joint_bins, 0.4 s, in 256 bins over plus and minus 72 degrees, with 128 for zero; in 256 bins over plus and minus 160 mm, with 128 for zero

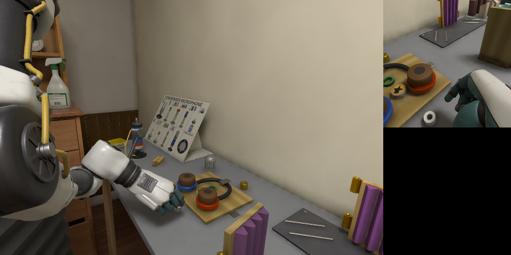R joints -53 17 118 -40 -77 164, 102 -439 53, 48 -33 -81, -57 -82 0, 30, tips 15 14 124, 15 75 126, 7 43 75, -10 40 66, -21 39 60. Torso joints 442. Base. Camera -410 -451 402, 96 -7 -26, -7 -100 2

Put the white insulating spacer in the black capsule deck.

129 128 127 128 128 128 46 128 132 128 128 128 128 127 128 128 127 128 128 128 129 128 128 128 128 128
